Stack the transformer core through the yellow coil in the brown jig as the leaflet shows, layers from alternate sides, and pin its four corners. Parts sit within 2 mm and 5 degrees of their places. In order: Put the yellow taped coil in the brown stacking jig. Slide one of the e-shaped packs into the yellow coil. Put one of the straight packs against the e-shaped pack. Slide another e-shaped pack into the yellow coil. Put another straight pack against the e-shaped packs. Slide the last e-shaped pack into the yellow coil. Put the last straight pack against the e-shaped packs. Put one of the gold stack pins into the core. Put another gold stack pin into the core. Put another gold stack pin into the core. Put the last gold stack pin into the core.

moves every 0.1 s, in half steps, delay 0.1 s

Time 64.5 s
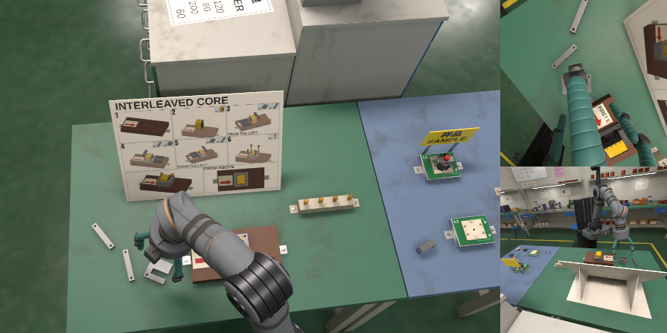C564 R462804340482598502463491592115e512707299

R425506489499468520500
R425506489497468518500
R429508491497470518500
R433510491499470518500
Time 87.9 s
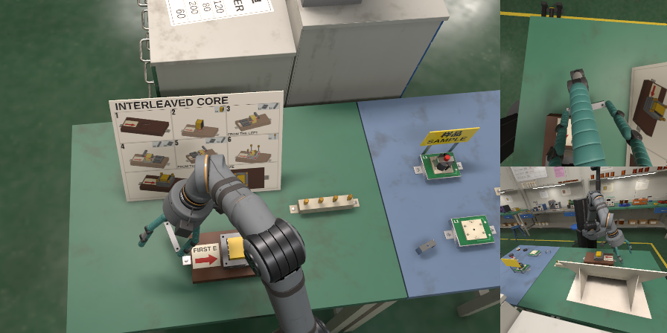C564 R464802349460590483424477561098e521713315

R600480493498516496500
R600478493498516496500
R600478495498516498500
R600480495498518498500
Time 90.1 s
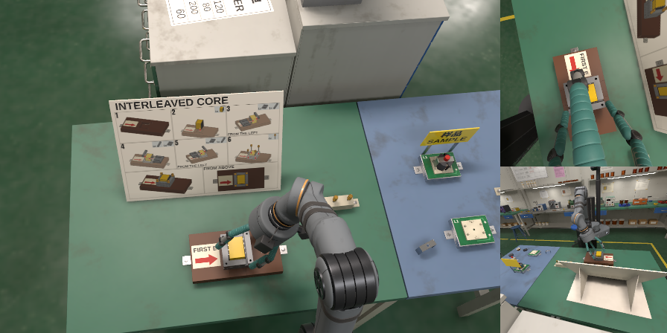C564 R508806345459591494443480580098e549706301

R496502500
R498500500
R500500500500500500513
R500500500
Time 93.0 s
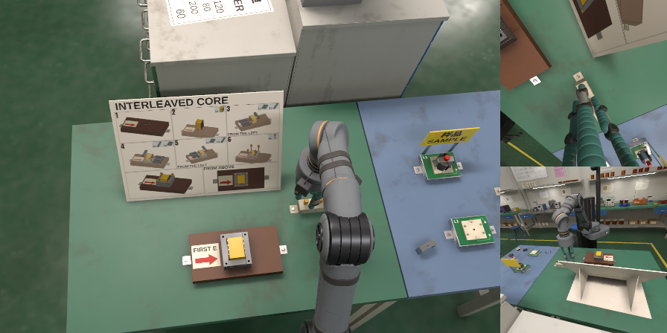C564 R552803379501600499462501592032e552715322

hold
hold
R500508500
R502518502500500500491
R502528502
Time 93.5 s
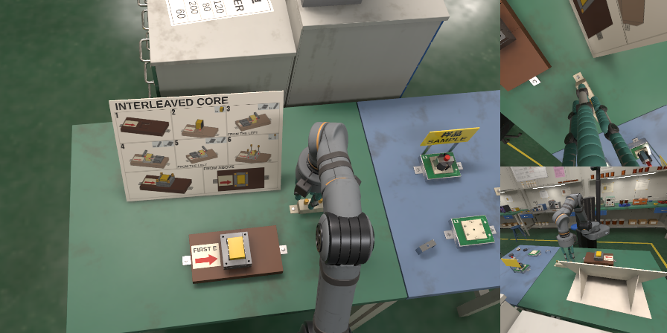C564 R552804379501600499462501592032e552715322

R502530502
R500524500
R500514500
R500506500
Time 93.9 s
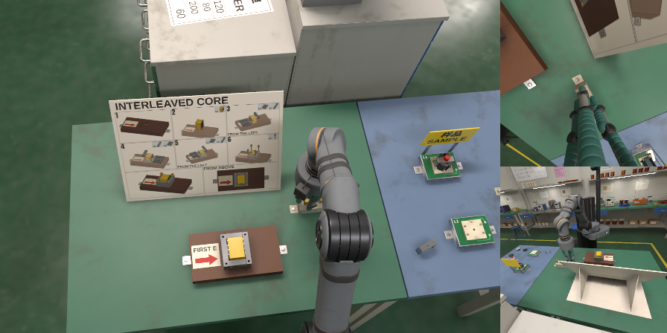C564 R552810379501600499462501592023e552716324

hold
hold
R500500500502500500477
hold
hold
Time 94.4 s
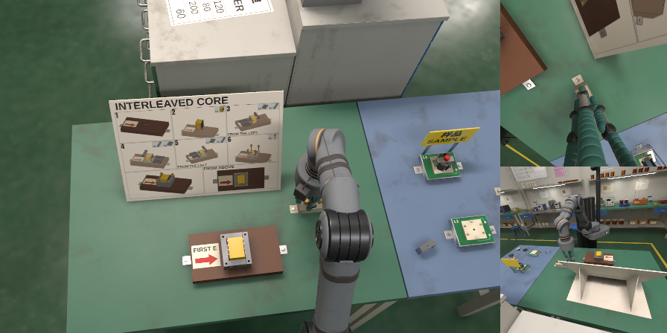C564 R552810379501600499462501592023e552716323

hold
hold
hold
hold
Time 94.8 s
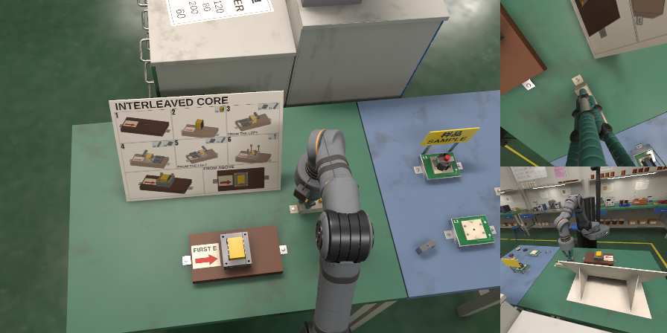C564 R552810379501600500462500592011e552715323

hold
hold
hold
R500492500
R500482500
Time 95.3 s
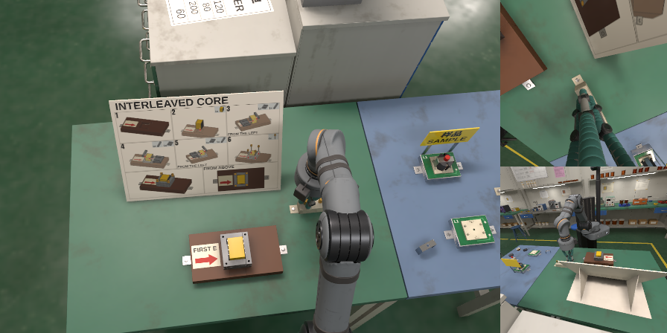C564 R552810379501600500462500592010e552715323

R500468500
R498456498
R489448493
R477448486
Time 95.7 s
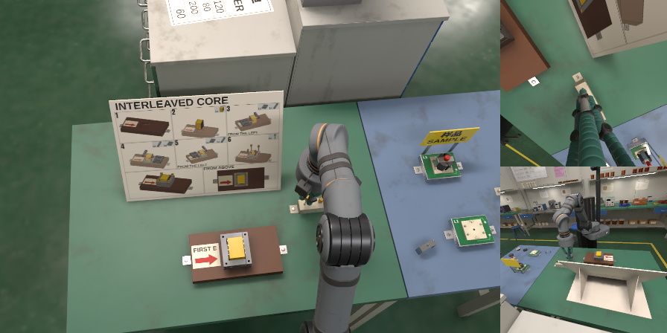C564 R552802379501600500462500592010e552714321

R456458473
R439470462498500498500
R424482453
R416488450500500498500
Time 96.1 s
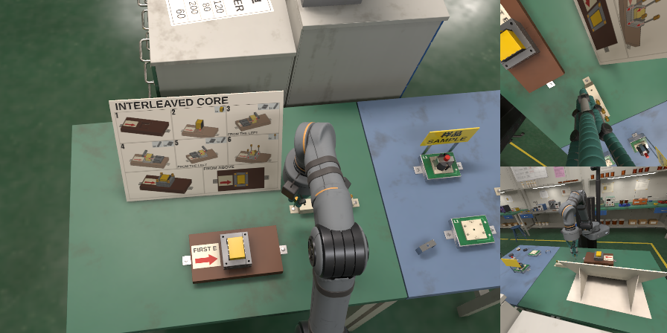C564 R541794373501600500462500592010e548711315

R414490448500500498500
R416490448
R420492450498500498500
R427496455
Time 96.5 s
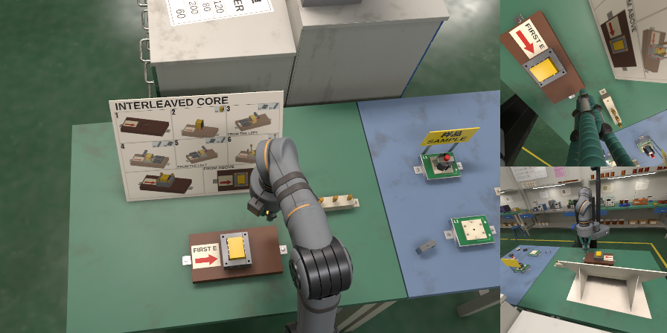C564 R523792362503600501462500592010e539707306

R443504466
R464510477
R483510489500500500500
R494508496
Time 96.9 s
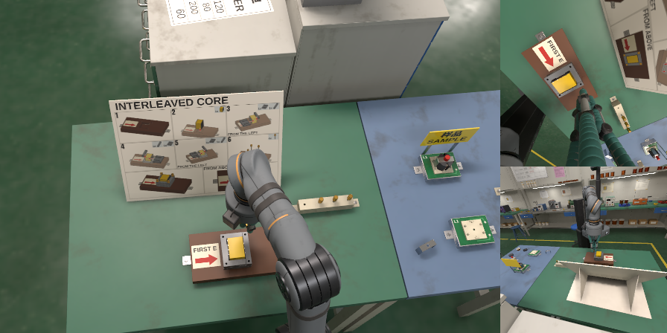C564 R512793355504600500462501593010e533706302

R498506500
hold
hold
hold
hold
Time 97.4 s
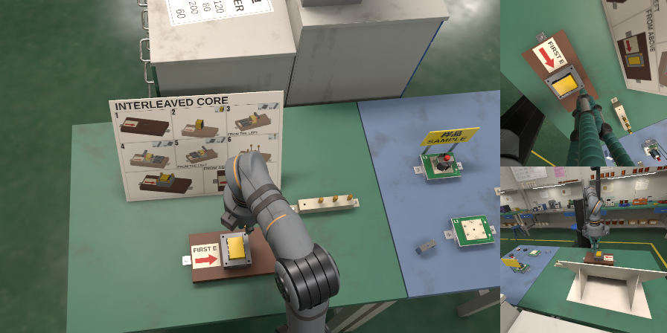C564 R512794355504600500462501592010e533706302

R500500500
R498502500
R498506498
R498508498
R500508500
R500510500
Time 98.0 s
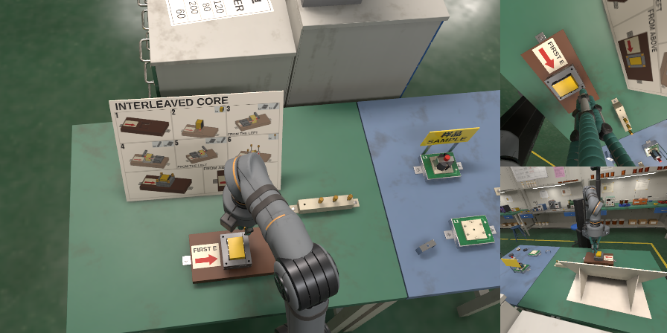C564 R511795355504600500462501592010e533706302

R500510500
R500510500
R500510500
R500510500
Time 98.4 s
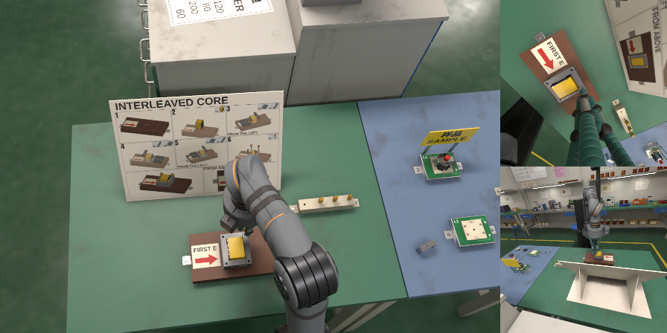C564 R511797355504600500462501592010e532706303

R502510498498498502500
R502510500
R500510500
R500510500
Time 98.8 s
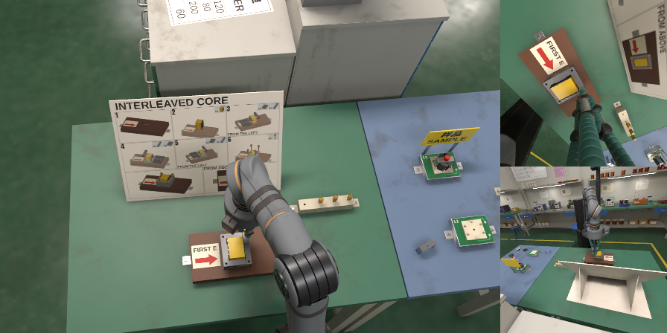C564 R512799355503600500461502592010e533706304

R500510500
R500510502
R500510500
R500510500
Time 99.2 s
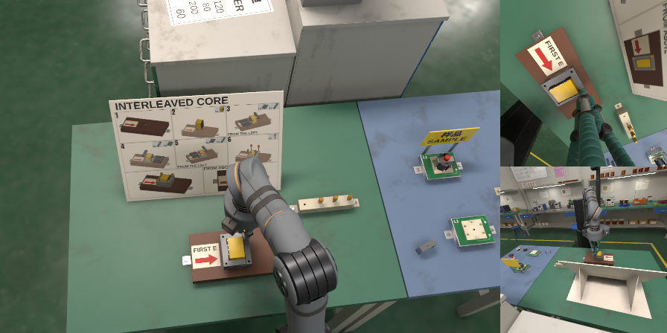C564 R512802355503600500461502592010e532707304

R500510500
R500512500
R500512500
R500510500
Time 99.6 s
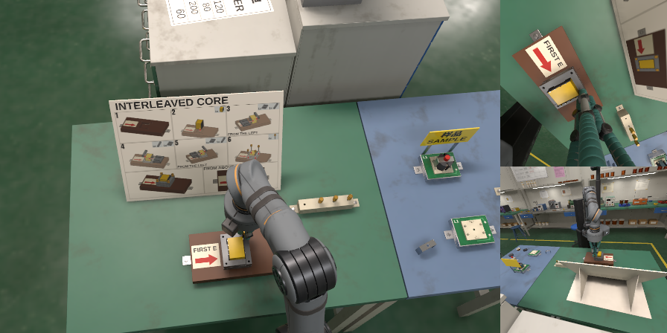C564 R512804355503600500461502592010e532707305

R500510500
R500508500
R500506500
hold
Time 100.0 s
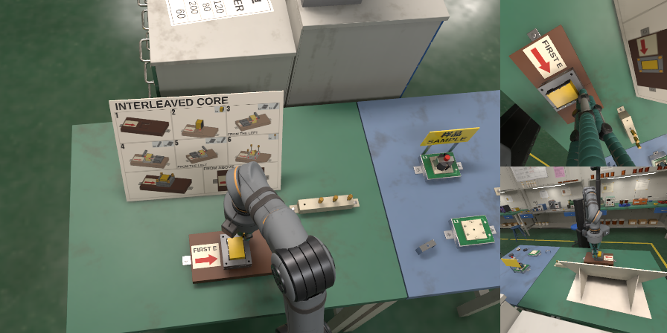C564 R512806355503600500461502592010e532707306

hold
hold
R500500500500500500513
hold
hold
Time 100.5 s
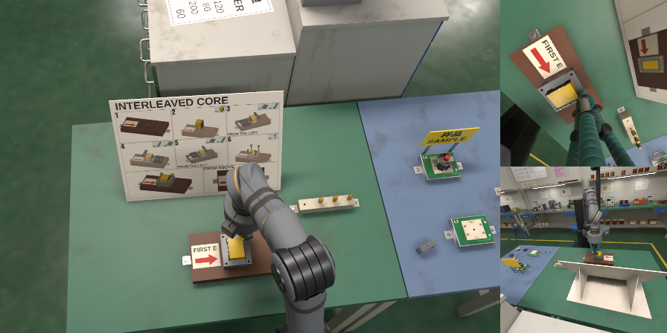C564 R512806355503600500461502592012e532707306

hold
hold
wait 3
R500492500
R502482502
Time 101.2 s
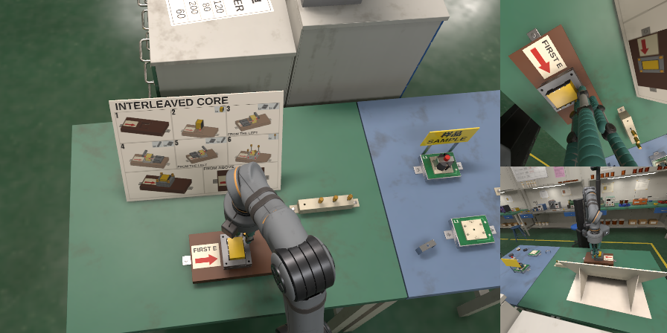C564 R512806355503600500461502592023e532707306

R510470505500502500500
R521464511498506500509
R542468521498514502500
R560480532500520502500
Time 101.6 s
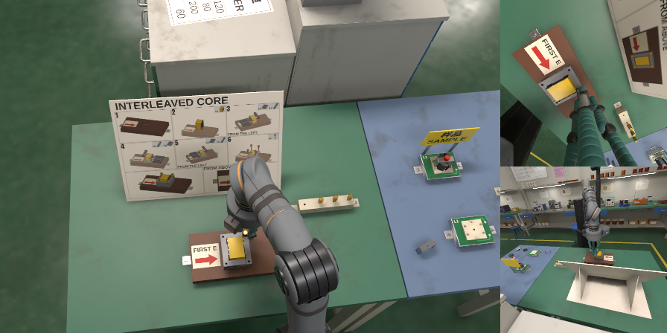C564 R514801356503600499463502593024e533707305

R577492541500522500500
R583500544500524500500
R586504546500526500500
R588502546500528500500
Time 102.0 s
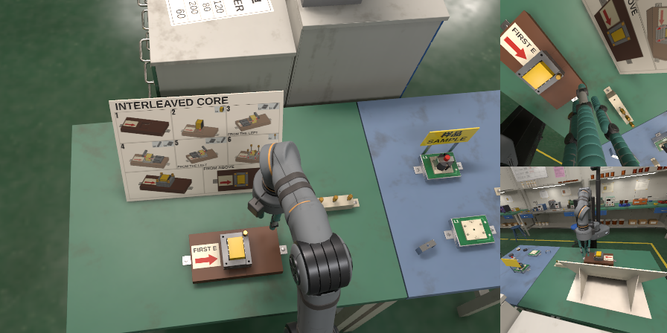C564 R529798364502600499478502598032e540708309

R588502546502528500500
R586504546502526500500
R581506544502524500500
R575508541502522500500
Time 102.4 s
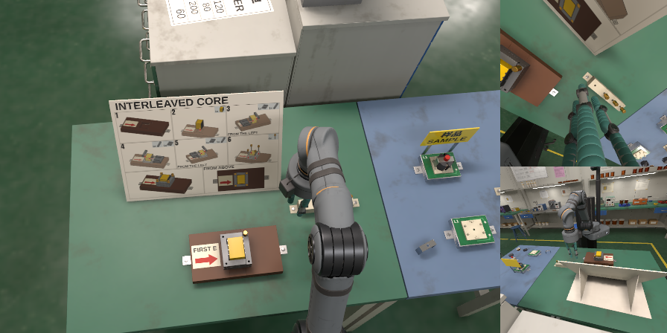C564 R548799373501600498499502600032e549711317

R558514530502518500500
R537518519502512500500
R519516511
R506512504
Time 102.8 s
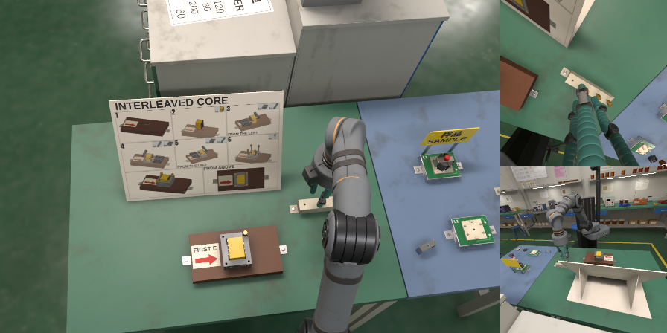C564 R561802380500600498512502599032e555715323

hold
hold
hold
hold
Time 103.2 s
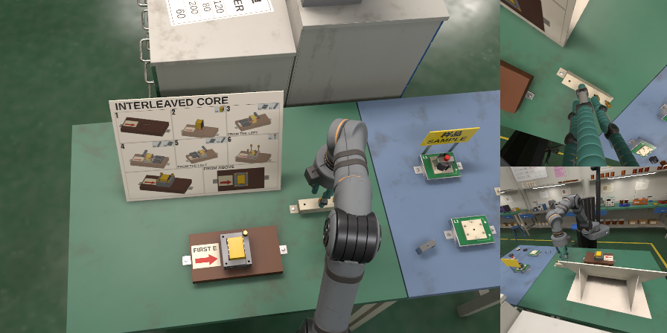C564 R562803380501600499512501599032e556716324

hold
R500508500
R502518500500502502491
R502526500
R502530500
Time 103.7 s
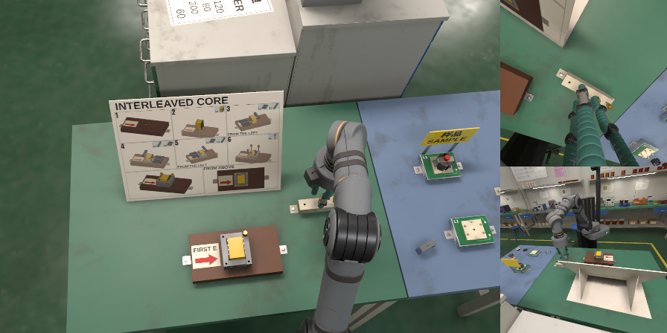C564 R562806380500600499513501599028e556716324

R500524500
R500514500
R500506500
hold
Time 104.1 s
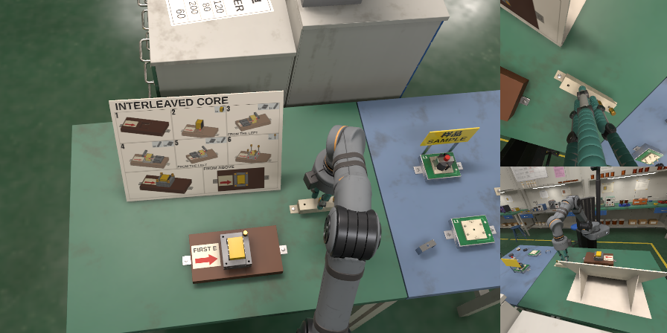C564 R562810380500600499513501599023e556717325

hold
hold
R500500500500500500477
hold
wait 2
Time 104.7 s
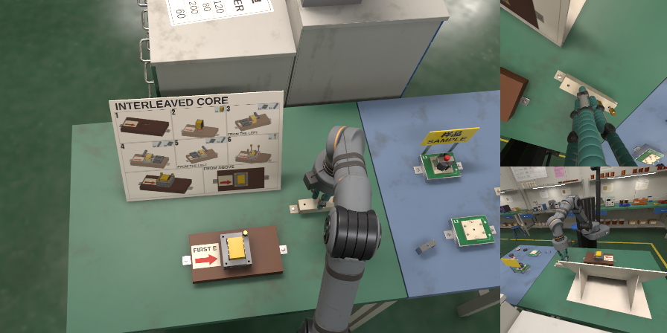C564 R562810380500600499513501599018e556717325

hold
hold
hold
hold
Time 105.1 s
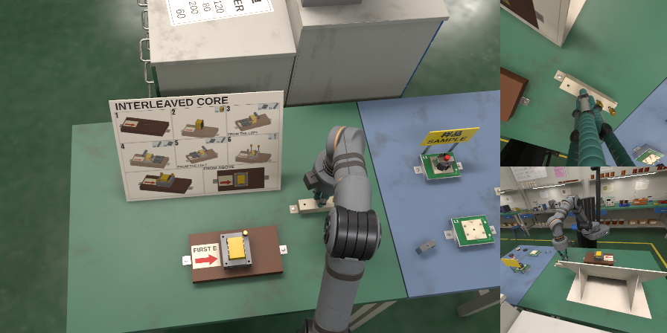C564 R562810380500600499513501599010e556717325

hold
hold
R500490500
R500480500
R500464500
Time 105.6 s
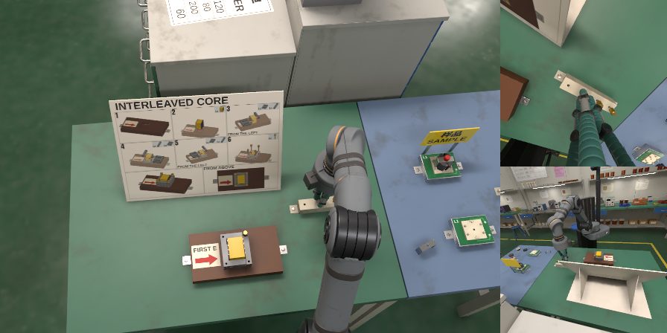C564 R562810380500600499513501599010e556717325

R498452498
R490442495
R475440490
R452452479500500498500
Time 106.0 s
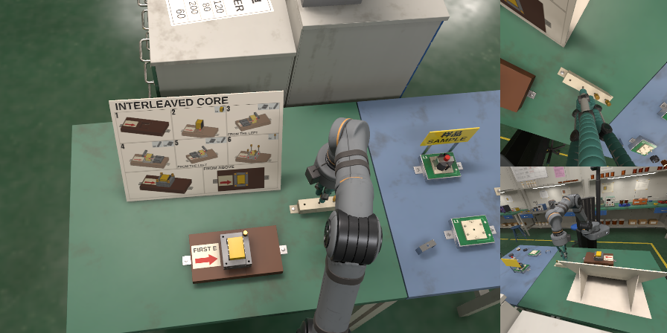C564 R561800380500600500513501599010e556715322

R430466469
R413480462498498498500
R405488459498498498500
R403492457498500498500
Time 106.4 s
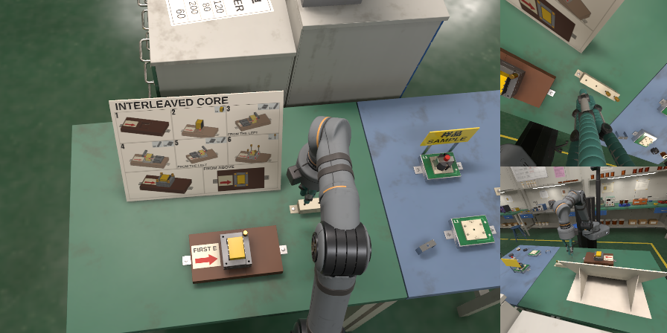C564 R547791374501600500513500599010e548710315

R400492455e460488469
R400492455498500498500
R403492457
R401492457
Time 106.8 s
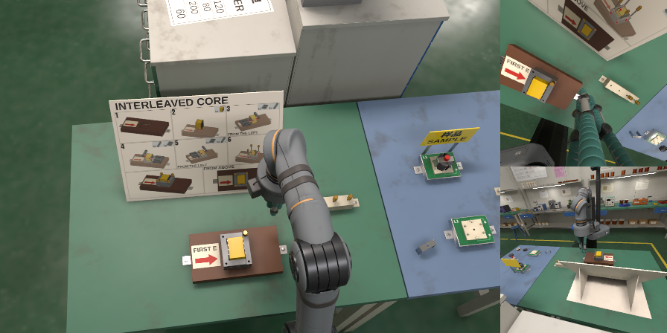C564 R526790365503600499513500599010e538708308

R403494457
R413502460
R425510467498500498500
R448520480
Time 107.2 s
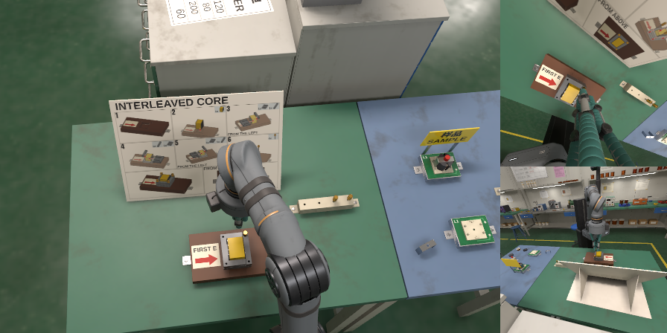C564 R505789356504600499513500599010e528707304

R471526488
R488522495
R496514498
hold
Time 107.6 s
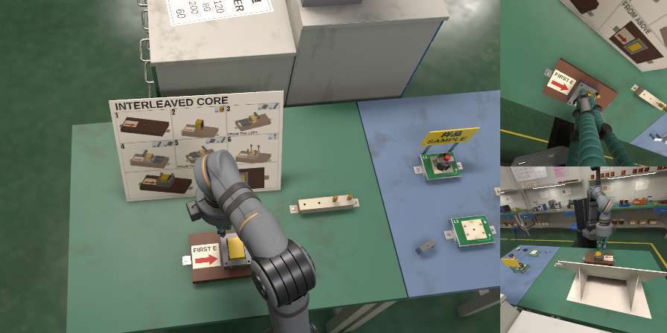C564 R498793353505600498513501599010e523707304

hold
hold
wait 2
R500502502
R500504502
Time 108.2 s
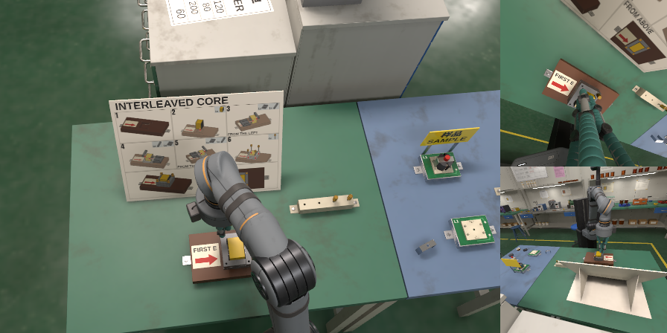C564 R498794353504600498513501599010e523707304

R500506502
R500508500
R500510500
R498510500
